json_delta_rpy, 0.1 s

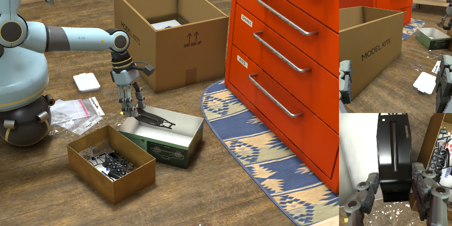R 419 -367 157, 16 -30 -94, -81 -59 5, 46. L 403 346 265, 51 -86 -7, -86 -51 0, 104. Camera -115 -1717 1145, 36 74 -57, 91 -42 2

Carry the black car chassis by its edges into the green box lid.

{"right": {"position": {"x": 16.2, "y": 1.0, "z": -3.2}, "rotation": {"roll": -0.1, "pitch": 0.0, "yaw": 2.2}, "grip": 0.39}}
